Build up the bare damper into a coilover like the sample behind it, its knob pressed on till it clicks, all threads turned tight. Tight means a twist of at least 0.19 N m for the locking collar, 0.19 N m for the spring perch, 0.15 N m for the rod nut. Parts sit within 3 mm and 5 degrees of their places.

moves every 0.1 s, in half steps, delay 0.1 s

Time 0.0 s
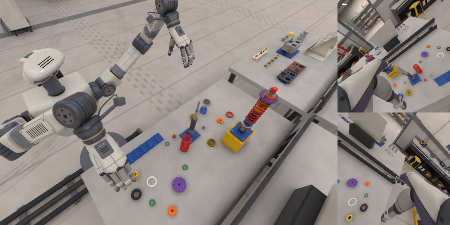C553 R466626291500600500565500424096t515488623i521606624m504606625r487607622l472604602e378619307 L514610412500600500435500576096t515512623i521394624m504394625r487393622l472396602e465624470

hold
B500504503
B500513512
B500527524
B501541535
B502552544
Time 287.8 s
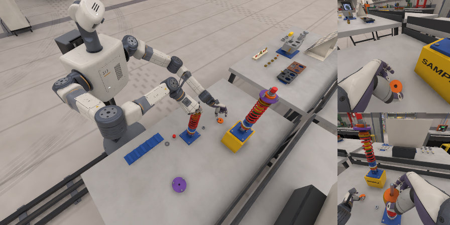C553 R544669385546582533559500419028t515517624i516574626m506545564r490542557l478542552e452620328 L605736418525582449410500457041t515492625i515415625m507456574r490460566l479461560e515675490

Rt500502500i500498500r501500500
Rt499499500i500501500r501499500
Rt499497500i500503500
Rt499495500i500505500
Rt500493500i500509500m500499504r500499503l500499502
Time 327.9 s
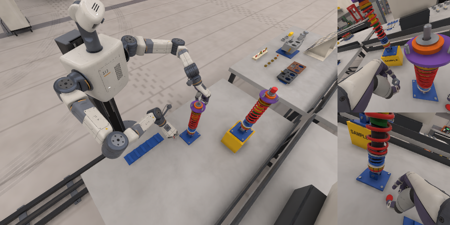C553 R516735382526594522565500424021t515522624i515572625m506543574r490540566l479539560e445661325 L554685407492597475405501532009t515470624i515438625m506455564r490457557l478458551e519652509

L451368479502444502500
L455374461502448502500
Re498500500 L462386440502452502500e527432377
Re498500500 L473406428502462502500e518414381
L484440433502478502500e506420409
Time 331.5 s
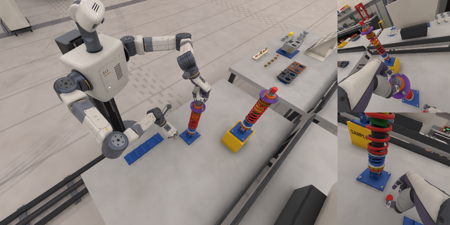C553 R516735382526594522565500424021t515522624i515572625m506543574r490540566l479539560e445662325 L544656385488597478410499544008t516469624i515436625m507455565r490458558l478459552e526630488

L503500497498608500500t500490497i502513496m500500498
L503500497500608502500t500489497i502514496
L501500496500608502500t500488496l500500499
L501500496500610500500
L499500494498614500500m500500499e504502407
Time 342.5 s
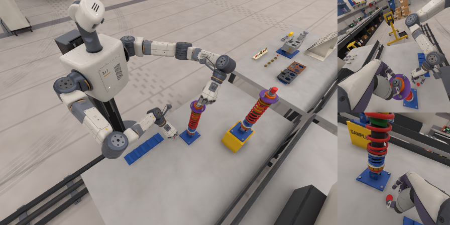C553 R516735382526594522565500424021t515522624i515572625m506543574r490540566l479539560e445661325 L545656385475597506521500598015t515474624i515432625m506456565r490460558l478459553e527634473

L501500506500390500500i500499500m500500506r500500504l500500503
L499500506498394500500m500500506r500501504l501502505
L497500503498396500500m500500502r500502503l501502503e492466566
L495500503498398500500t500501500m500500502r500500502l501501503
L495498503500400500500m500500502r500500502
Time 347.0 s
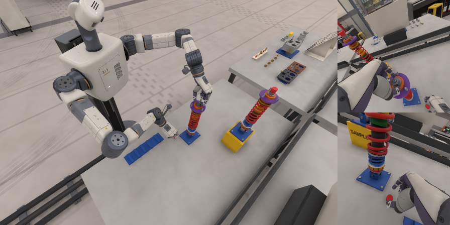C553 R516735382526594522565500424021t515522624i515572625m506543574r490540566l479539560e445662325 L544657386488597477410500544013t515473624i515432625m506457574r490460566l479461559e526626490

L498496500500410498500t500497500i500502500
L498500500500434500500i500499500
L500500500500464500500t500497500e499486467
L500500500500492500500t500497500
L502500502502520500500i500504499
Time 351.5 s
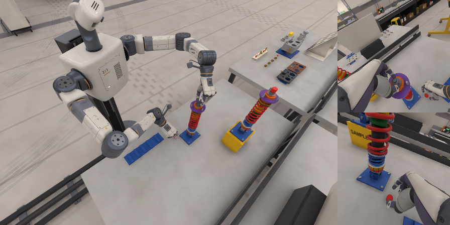C553 R516735382526594522565500424021t515522624i515572625m506543574r490540566l479539560e445661325 L545657385474596494476499597007t515468624i516435625m506456564r490459557l479459552e527632486

L500500492500610500500m500499498r500499499l500499499
L497500493498606500500t501491498i501508498m500499499
L495500495498588500500t500497499i500502499m500500501
L495500495500566498500t500501500i500498500r500501501l500501501
L497500497502536498500t500503500i500496500
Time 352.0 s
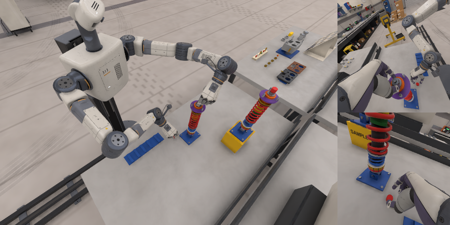C553 R516735382526594522565500424021t515522624i515572625m506543574r490540566l479539560e445661325 L545657385477597511547501588010t515470624i515435625m506456563r490458557l478459551e526633465

hold
L500500502i500499500
Li500501500
L500500500500500500500
L500500500
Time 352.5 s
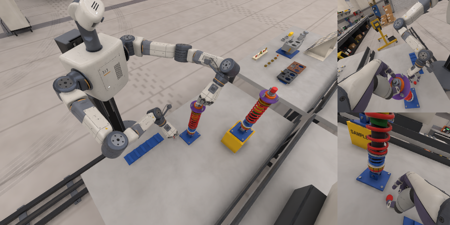C553 R516735382526594522565500424021t515522624i515572625m506543574r490540566l479539560e445661325 L544657385478597514556500583013t516473624i515433625m506456564r490460558l478460552e525631458

L500500500500496500500
L502500500500478500500
L502500502500454498500
L503500505500426498500
L503500507500404500500e510512621
L501500506500392500500t500502500i500499501m500501503r500500502l501500502
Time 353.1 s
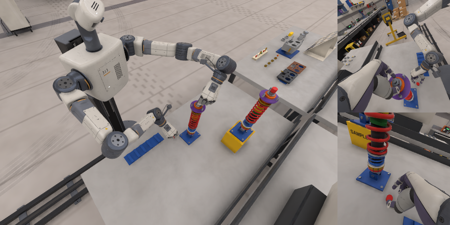C553 R516735382526594522565500424021t515522624i515572625m506543574r490540566l479539560e445661325 L545657385476597509532499595013t515473624i515433625m506456564r490460558l478460552e526634469

L499500506498390500500t500503500i500498501m500500506r500500504l501501504
L497498503498392500500m500500506r500501504l500501503
L497500503498396502500i500499500m500500505r500500502
L495500503500396502500m500500504r500500502l500500502
L495500503500394500500t500495500i500505500m500500504r499500504l501500504
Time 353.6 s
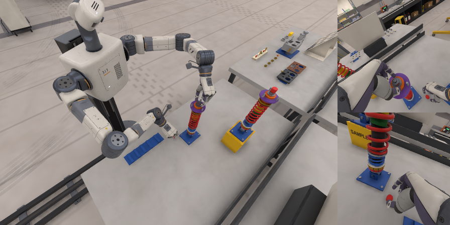C553 R516735382526594522565500424021t515522624i515572625m506543574r490540566l479539560e445661325 L545657385478597487447500585017t515476624i515431626m506457571r491460562l478461556e526631491

L496498501500394500500
L496498499500394500500t500495500i500505500e504466446
L498500500500408500500t500496500i500501500
L498500502500428498500t500501500i500503499
L500500502500458500500t501495499i501508498m500500499l500500499
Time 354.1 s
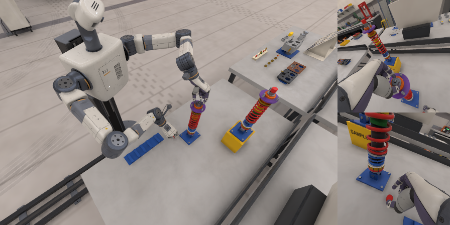C553 R516735382526594522565500424021t515522624i515572625m506543574r490540566l479539560e445661325 L544657385496597474401500516011t515471625i516434626m506457574r490460566l479461560e526624484

L500500502500484500500t501490497i501513496m500500497r500500497l500500497
L502500500500514500500i501512497
L502500500502540500500t501494498i500507498m500500497r500500497
L502500500502570500500m500500497r500500497l501499498e498514557
L502500498500594502500t500492498i501508498m500500497l501499498
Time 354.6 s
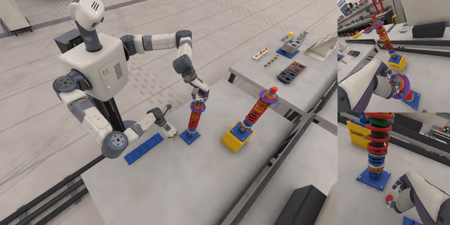C553 R516735382526594522565500424021t515522624i515572625m506543574r490540566l479539560e445661325 L544657385498597474400500509010t515471624i515436625m506457571r490460563l478461557e526624483

L504500499500604502500t499491498i501509498m500500497r500500497l501499498
L504500499498606502500t500490498i502511497m500500497r500499497l500500498
L503500497498606500500t500490497i502513496m500500497l500500498
L503500495498602500500t499489497i502514496m500500497r500499498l500500498
L501500494498602500500m500500497r500499498l500499498
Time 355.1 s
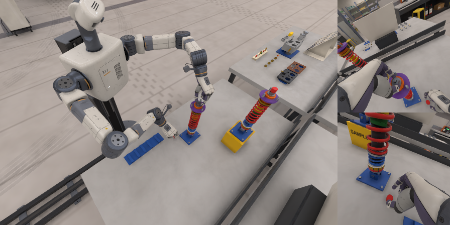C553 R516735382526594522565500424021t515522624i515572625m506543574r490540566l479539560e445661325 L545657385479597487445499584007t516469624i515437625m507456566r490460558l478460553e526632490

L501500494500606502500m500499498e506516428
L499500494500610502500t499493498i501509498m500499498r500499499l500499499
L497500493500610500500t499497499i501505499m500499499
L497500495498598500500t500498499i501503499
L497498497498576500500t500499500i500499500m500501501
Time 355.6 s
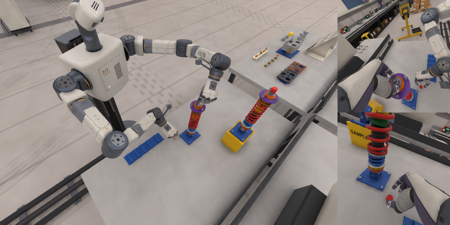C553 R516735382526594522565500424021t515522624i515572625m506543574r490540566l479539560e445661325 L545657385474596506522499598009t516470624i515437625m507455563r490458557l478458551e527634473

L498498500500538500500t500501500i500497500r500501500
L502500500500492498500t500503500i500495500
L503500503500446498500t500503500i500495500e512508574
L505502507500414498500
L502500509500396500500r500500501l500501501
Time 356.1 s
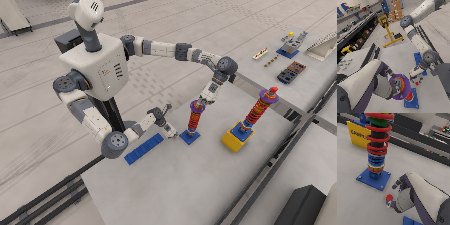C553 R516735382526594522565500424021t515522624i515572625m506543574r490540566l479539560e445661325 L544657384476597510540500592015t516474624i515432625m507456564r490459557l478458551e526633466

L501500506500390500500m500500505r500500504l501502504e499494615
L497500503498392500500t499501500m500500506r500501504l500501504
L497500503498396500500m500500506r500500506
L497500503498398500500t499501500m500500506r500500504l500500502
L497498503500400500500m500500502r500499503
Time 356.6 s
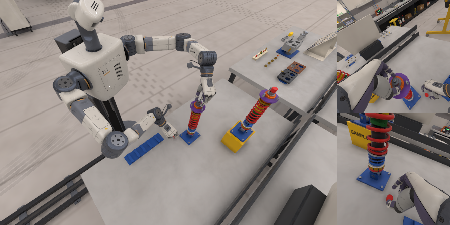C553 R516735382526594522565500424021t515522624i515572625m506543574r490540566l479539560e445661325 L545657385477597489455500589017t515475624i515431625m507457570r490460561l478460555e526631490

L496500501500398500500t500495500i500505500m499500503r500500503l501501504
L496500501500396500500t500495500e502464464
L496500501500398500500i500505500
L498498502500416500500t500496500i499500500
L498498500500438500500t500499500i500503499
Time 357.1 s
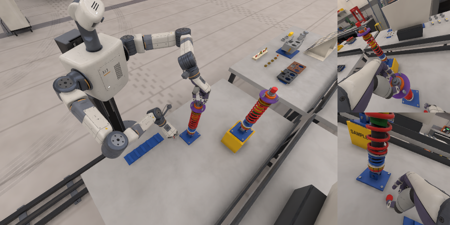C553 R516735382526594522565500424021t515522624i515572625m506543574r490540566l479539560e445661325 L544657386494597475403500525011t515471624i515433626m506457574r490460566l479461559e526623487

L500500500500466500500t500495499i501508498m500500499r500500499l500500499
L502500500500492500500t501491497i502512497m500500497r500500497l501500497
L502500500500522500500t501489497i501512497
L502500500502550500500t501488497i501512497m500500497r500500497l501500497e499506543
L502500498502578502500m500500497r500500497l500500498
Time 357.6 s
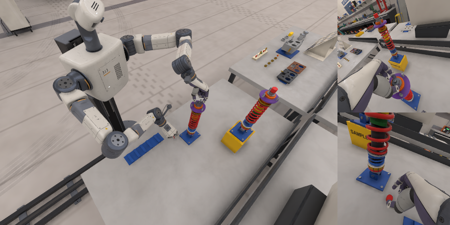C553 R516735382526594522565500424021t515522624i515572625m506543574r490540566l479539560e445661325 L544657385500597474400500502007t515469624i516437625m506457571r490460564l479461557e526622481

L504502499500598502500t501487496i502513496m500500497r500500497l500500498
L504502499500604502500m500500497r500500497l500500498
L503502497498602500500m500500497r500500497l500499498
L503500495498600500500i502514496m500500497l500499498
L501500494498600500500m500500497r500499498l500499498
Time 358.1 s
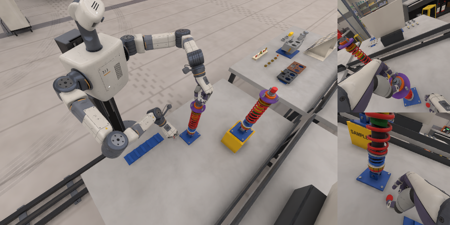C553 R516735382526594522565500424021t515522624i515572625m506543574r490540566l479539560e445661325 L545657385480597484435500576007t515469624i515437625m506457566r491460559l479460553e526629492

L501500494500602500500
L499500494500606500500i502513496m500499498r499499498l500499499e507516422
L499502494500610500500
L497500495500610500500t501489497i502511497
L497500495500596500500t501495499i501505499r501500500
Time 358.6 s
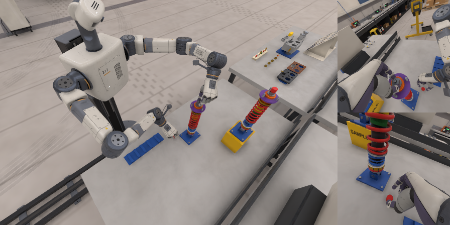C553 R516735382526594522565500424021t515522624i515572625m506543574r490540566l479539560e445661325 L545657385474597504516500599008t515469624i515437625m506456563r490459557l478459552e527633472

L497500497500572500500t500501500i500499500m500501501r501500501l500501500
L496500499500544500500t500502500i500497500
Lt500504500i500495500
Lt500505500i500494500m500500504r500501502l500500503
L502500500500500498500i500496500m500500506r500502503l501501503
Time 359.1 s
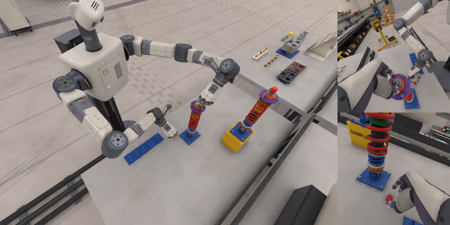C553 R516735382526594522565500424021t515522624i515572625m506543574r490540566l479539560e445661325 L544657385478596514557501582013t515473624i515434625m506457564r491459557l478460552e525631458

Lt500502500m500500506r499501506
Lm500500506r499500504l501501504
hold
Lr500500502l500500503
L502502500m500499502r500500502l500500502
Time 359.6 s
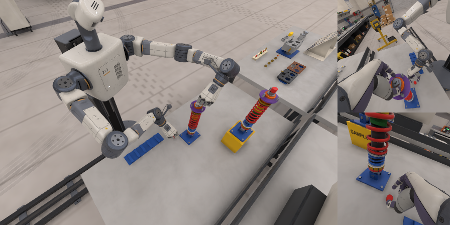C553 R516735382526594522565500424021t515522624i515572625m506543574r490540566l479539560e445661325 L544657385479597515557500582018t515477624i515430625m506457573r490460563l479461557e525631458

Lr500500502l500500502
hold
hold
L500500500500478500500e507504534
L502500502500454500500
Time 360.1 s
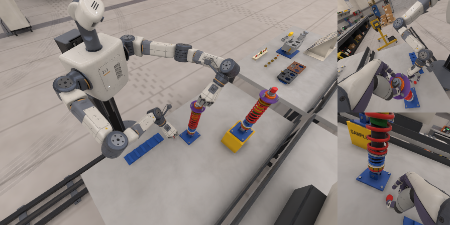C553 R516735382526594522565500424021t515522624i515572625m506543574r490540566l479539560e445661325 L545657385479597515557500582018t515477624i515430625m506456574r490460566l479461559e525631458

L503500507500422500500
L502500509500402500500e511510625
L501500506498390500500e503494626
L499500506498388500500
L497498503498392500500
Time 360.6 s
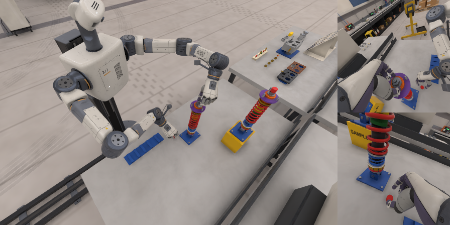C553 R516735382526594522565500424021t515522624i515572625m506543574r490540566l479539560e445661325 L545657385475597497487500599018t515477624i515430625m506456574r490460566l479461559e527631486

L497498503500396500500
L495500503500400502500
L496500501500398502500e500488498
L498500502498396500500t500495500i500505500
L496498499500390500500
